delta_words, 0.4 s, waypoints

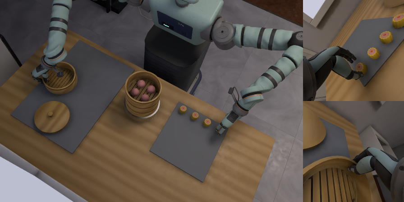R -422 1076 616, 0 100 0, -97 0 -26, 0, tips 13 33 104, 18 43 106, 3 44 104. L 383 1060 409, -1 100 0, 65 0 76, 41, tips 12 -13 105, 18 -66 106, 3 -66 105. Base. Camera 1916, 6 89 44, 100 -7 0

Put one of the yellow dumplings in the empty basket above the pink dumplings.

R right 15 up 68 near 5 tipaway 0t508540473i496471482m501489493 L right 0 close 1t500501500i500499500m500500500 B500500500
